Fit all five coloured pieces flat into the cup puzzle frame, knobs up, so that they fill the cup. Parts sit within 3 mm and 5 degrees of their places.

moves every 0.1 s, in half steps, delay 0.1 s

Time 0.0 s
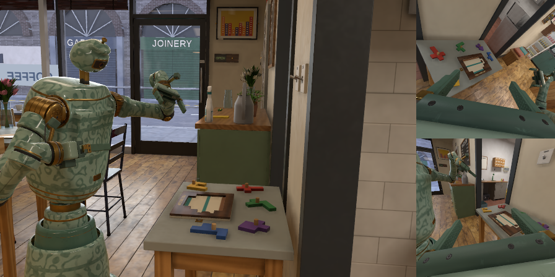C509 R416555537559507581579473445110e336590532 L464531646536550421425466444110e445546748

hold
B501501500
B505502500
B510504500
R502500500 L502500500 B514506500
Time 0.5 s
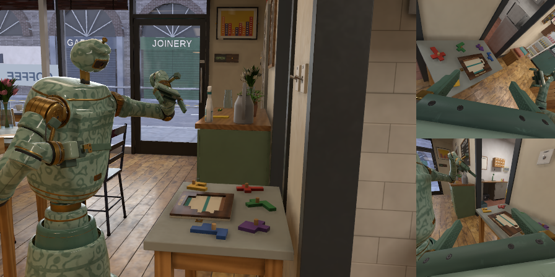C509 R417555537559507581579473445110e339590532 L466531647536550421425466443110e447546748

B518509500
B522510500
B525512500
B527513500
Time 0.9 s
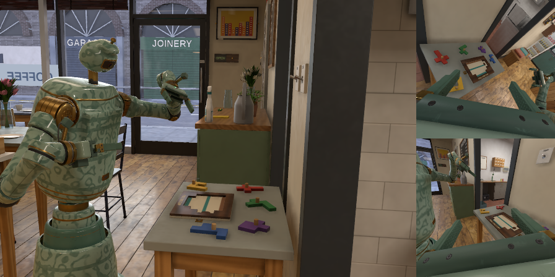C509 R427555539559507581579473445110e348590534 L475531648536550422425466443110e456546750

B529513500
B529513500
B529513500
B528513500
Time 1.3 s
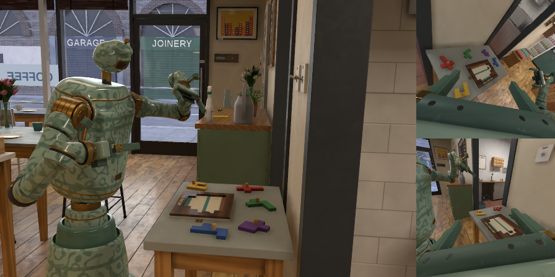C509 R440555542559507581579473445110e361590536 L488531651536550421425466444110e469546753

B525512501
B522511500
B519509500
B515507500
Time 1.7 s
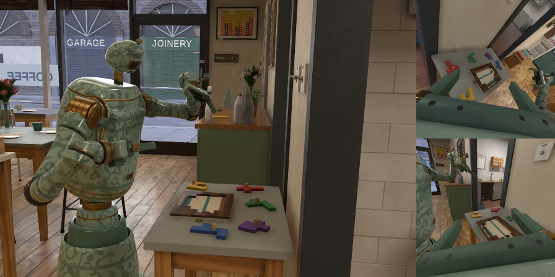C509 R450555544558507581579473445110e371590538 L498531653536550421425466444110e479546755

B510504500
B505502500
hold
hold
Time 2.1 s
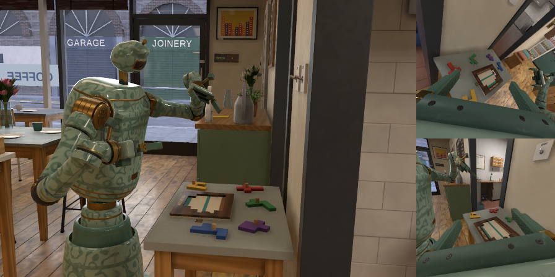C509 R453555544558507581579473445110e374590539 L501531654536550421425466443110e482546755

hold
L500500500
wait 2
R511504498500502502475
R524510495497506505500
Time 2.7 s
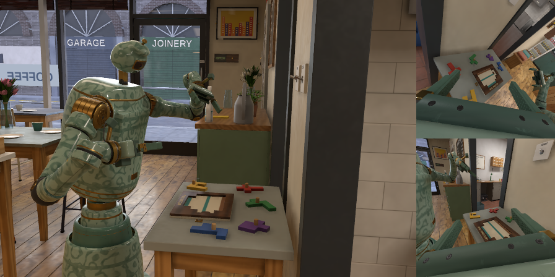C509 R454555544559507581579474445095e374590539 L501531654536550421425466443110e482546755

R547520492494512509500
R570530486493516515500
R590538482492522519500
R598544480492526521500e544496485
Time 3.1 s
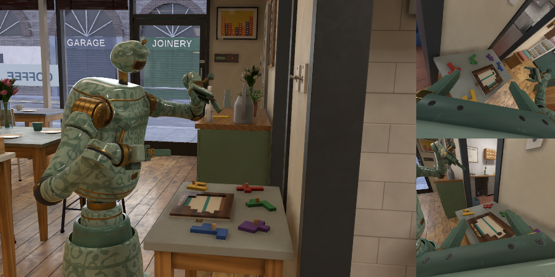C509 R468561542566517574575479438085e379588535 L501531654536550422425466443110e482546755

R603548479491528523500e550498486
R603548479491528523500e554496485
R605548479491528523500e556494485
R603546477493528523500e562492489
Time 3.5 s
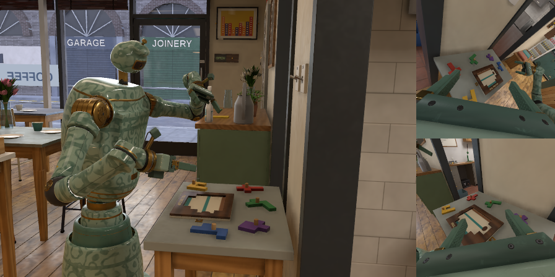C509 R486570538573531561567485427085e387588533 L501531654536550422425466443110e482546755

R601548476495530523500
R601548478495530522500
R600550480495528522500
R601550478497528522500e582490507
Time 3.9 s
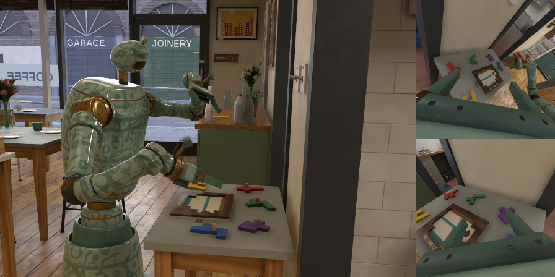C509 R510582534577547544552493415085e405585531 L501531654536550422425466443110e482546755

R599550478497530522500e587492516
R596550481497528522500e586490520
R581546486498524518500e575488522
R563542491499518512500
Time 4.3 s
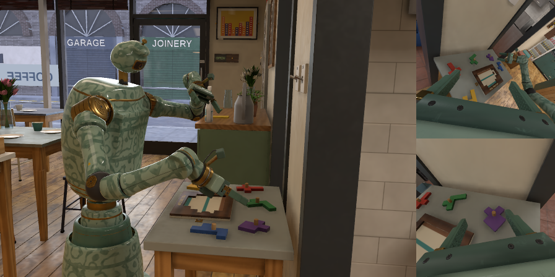C509 R530592530575559529537499407085e422582535 L501531654536550422425466443110e482546755

R542532495500512508500
R523524499
R510514500500504502500
R504508501
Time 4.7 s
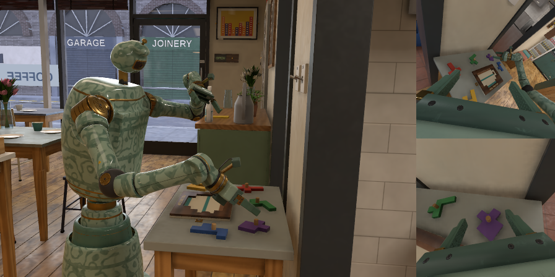C509 R536598529575562525532500405085e428582537 L501531654536550422425466443110e482546755

hold
hold
hold
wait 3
R504506501500500500460
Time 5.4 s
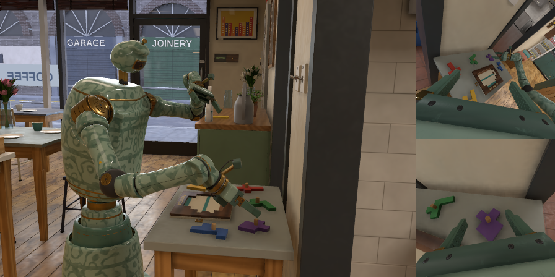C509 R536598529575562525531500405085e428582538 L501531654536550421425466443110e482546755

R507516504500500500460
R515530505500500500478
R519540506
R519536506
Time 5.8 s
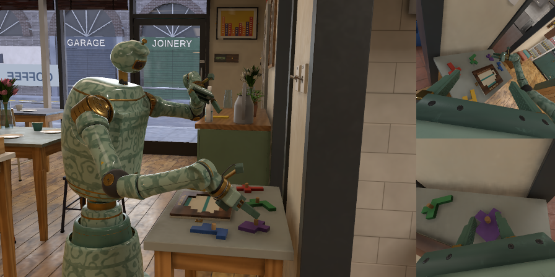C509 R538603530574562525531501405042e430582539 L501531654536550422425466443110e482546755

R513526505
R506512501
hold
R500500500
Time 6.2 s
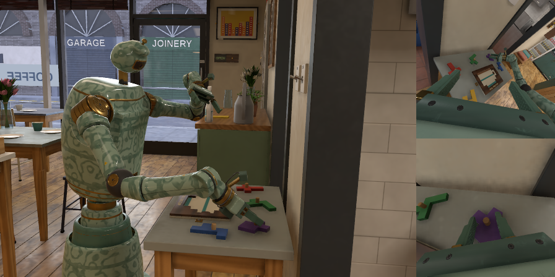C509 R541608531575562525531500405042e432583542 L501531654536550422425466443110e482546755

R500500500498500500460
R500498500498500500460
R498498500500500500470
hold
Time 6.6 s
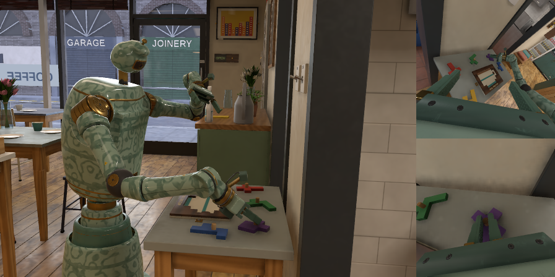C509 R541608531575562525531500405012e432583542 L501531654536550421425466443110e482546755

R498496500
R498488502
R497474503
R485454515500494498500
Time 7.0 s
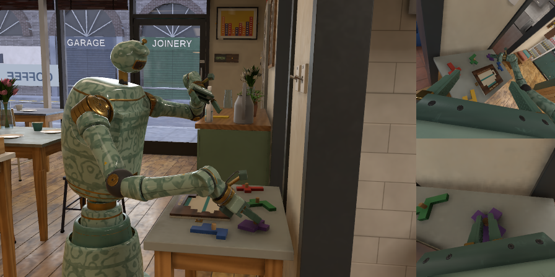C509 R541606531575562525531500405012e432582541 L501531654536550421425466443110e482546755

R467442530500488500500e475502482
R445444550500480500500e459508479
R428454569500474500500e447512479
R418468577502472500500e439512481
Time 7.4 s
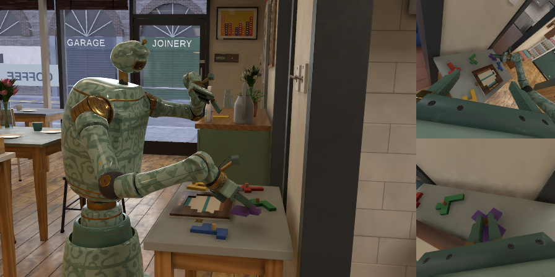C509 R530595540572562533542499409012e424584537 L501531654536550421425466444110e482546755

R414480580502470500500e440512485
R413490582502468500500e439514487
R416502580502468500500e444514492
R429516567502474500500e451514500
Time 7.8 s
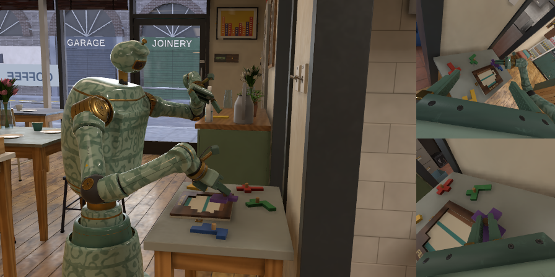C509 R513593557563561547560500420012e411587534 L501531654536550421425466444110e482546755

R446528550500480500500e460514506
R467532530500488500500
R485530513
R495518503
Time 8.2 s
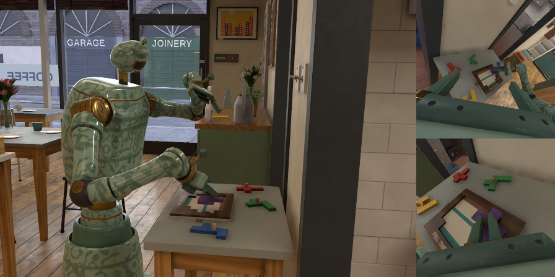C509 R505599563559561553567500426012e405589536 L501531654536550421425466443110e482546755

R500508500
R500502500
hold
hold
hold
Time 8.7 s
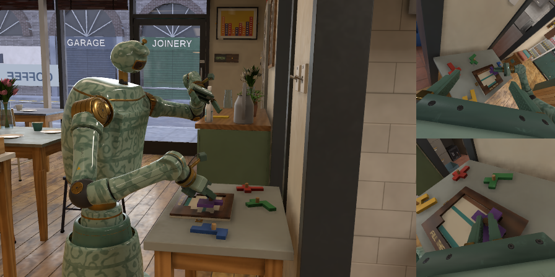C509 R505600564559561553567500426012e405590536 L501531654536550421425466443110e482546755

hold
R498502500
R498504498500498500500
R498506498
R498508500
R498508500
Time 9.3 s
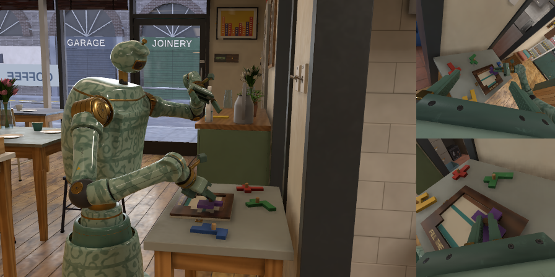C509 R505601563558561553568500426012e405590536 L501531654536550421425466443110e482546755

R500508500
R500508500
R500510500
R498508500
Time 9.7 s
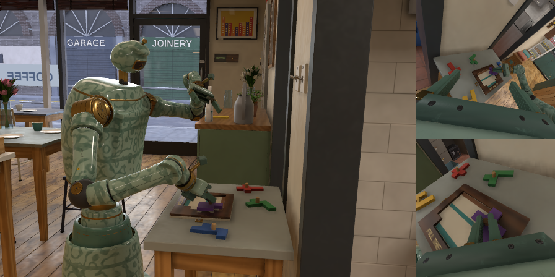C509 R505603563558561553568500426012e404590536 L501531654536550421425466443110e482546755

R498508500
R500508500
R500508500
R500508502
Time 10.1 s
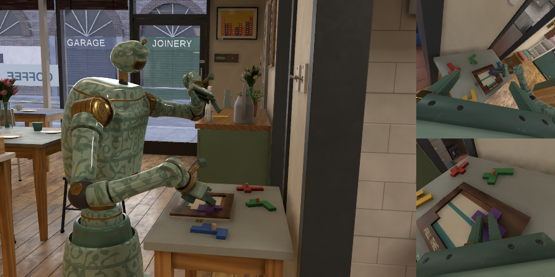C509 R505605563558561553568500426012e404591537 L501531654536550421425466443110e482546755

R498506502
R498504500
hold
hold
R500500500
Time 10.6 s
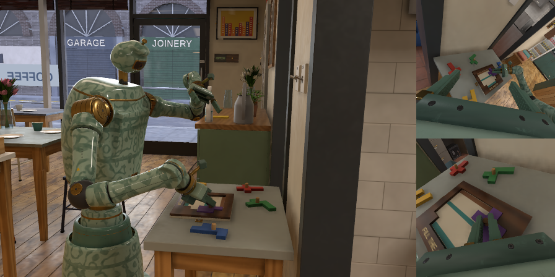C509 R505606563558561553568500426012e403591537 L501531654536550421425466443110e482546755

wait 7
R500500500500500500510
R500500500500500500509
hold
hold
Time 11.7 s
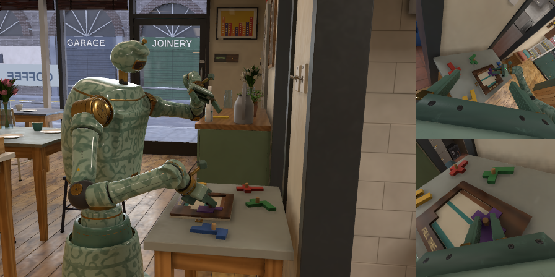C509 R505606563558561553568500426021e404591537 L501531654536550421425466443110e482546755

R498496500
R498488500
R499476496
R497456483500504500500
R496444462500508500540
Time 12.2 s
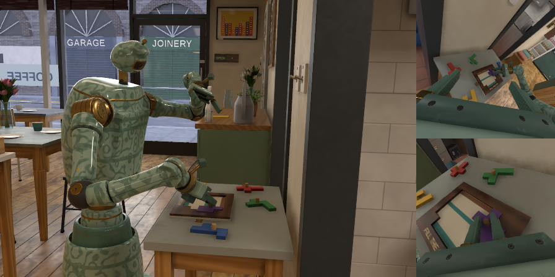C509 R505603563558561553568500426021e404589535 L501531654536550421425466443110e482546755

R492450433500514500540
R491462408500518500540e485476474
R489476396500520500525e482480480
R490486392500522500500e483482482
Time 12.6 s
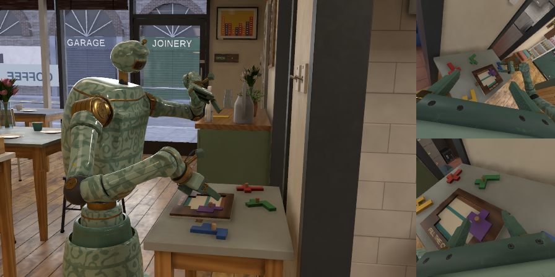C509 R504593547564561547559500419083e401584530 L501531654536550421425466443110e482546755

R490498392500522502500e485484485
R491504396500522502500
R496512413500518500500
R499518436498514500500
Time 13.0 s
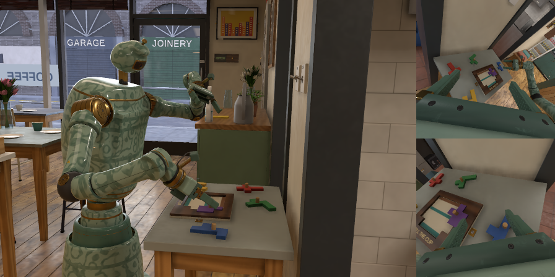C509 R502593525569562537546501411085e399581527 L501531654536550421425466443110e482546755

R504522462
R506520483500504500500
R505514497500502500500
R502506500
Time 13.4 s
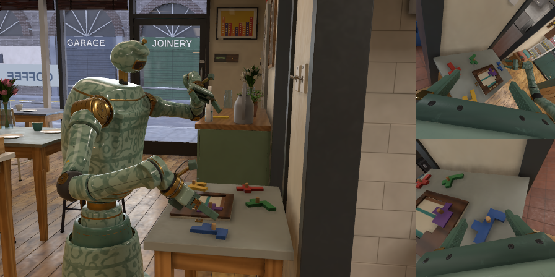C509 R503597518571562533542500409085e399581527 L501531654536550422425466443110e482546755

hold
hold
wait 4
R500500502500500500460
R503506503500500500460
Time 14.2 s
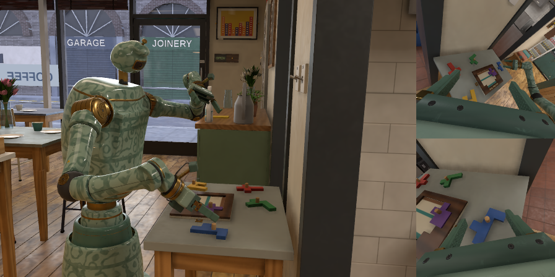C509 R503598518571562533542500409085e400582527 L501531654536550421425466443110e482546755

R507516506500500500460
R515530507500500500487
R518540510
R516538510e516520520
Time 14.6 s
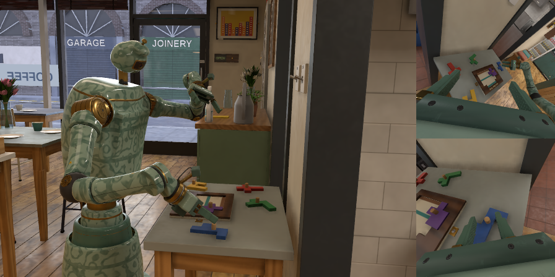C509 R506604520571562533542500409042e402584529 L501531654536550422425466443110e482546755

R513530507
hold
R502504500
hold
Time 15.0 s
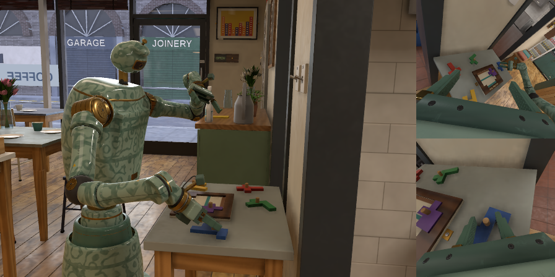C509 R508608521571562533542500409042e404586532 L501531654536550422425466443110e482546755

R498500502500500500460
R498498500500500500460
R500498500500500500476
R500498500
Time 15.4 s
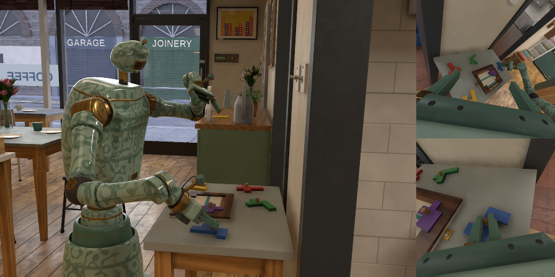C509 R508608521571562533542500409013e404586532 L501531654536550421425466443110e482546755

R500492502
R498482502
R498466510
R500450529
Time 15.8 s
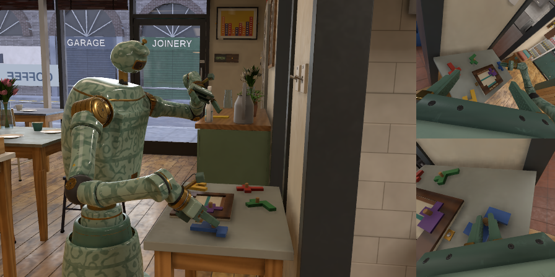C509 R508605521571562533542500409013e403585531 L501531654536550422425466443110e482546755

R500446557500498500500
R499454584500496500500
R497464600e499518516
R498474608500494498500
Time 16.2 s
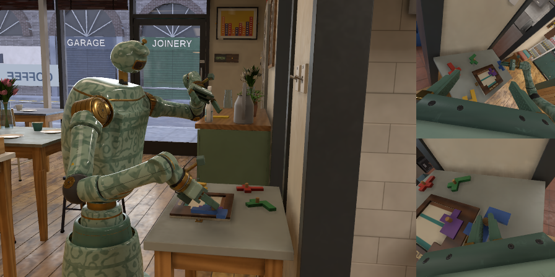C509 R508595537571562533543500410013e402586531 L501531654536550422425466443110e482546755

R499482610
R499488610502494500500
R497496610502494500500e515524528
R497504610e517528534
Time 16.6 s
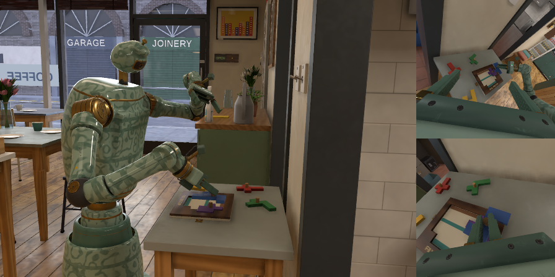C509 R507593560570562536546500411013e404590536 L501531654536550422425466443110e482546755

R498514596500496500500e513526535
R499524573500496500500
R498530549
R497530524
